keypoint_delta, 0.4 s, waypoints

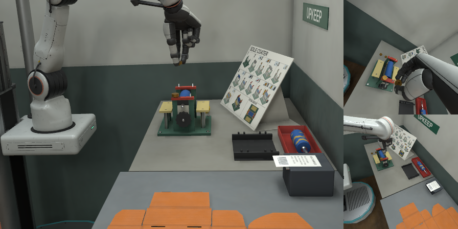R 11 239 1483, 1 100 -1, 35 1 94, 16, tips 21 48 176, 34 86 178, 9 85 177, -14 61 80, -31 59 73. Base. Camera 532, -1 28 96, 100 5 0

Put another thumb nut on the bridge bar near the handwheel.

R537525549509499514488499490t501513496i498493498m500494498r500500500l501499500 B500500500
